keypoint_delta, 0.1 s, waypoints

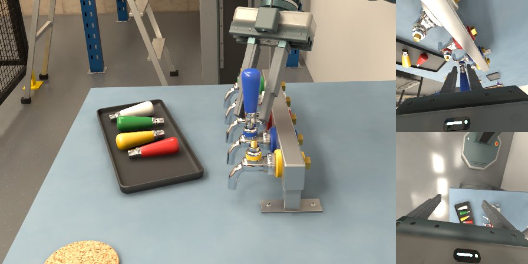R -164 110 1111, 0 100 0, 99 0 -11, 128. L 73 363 716, -28 77 -57, 89 -1 -45, 30. Camera 471, -2 48 87, 100 4 0

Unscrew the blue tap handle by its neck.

R500500499499501501499501501 L541500460406500547452498592
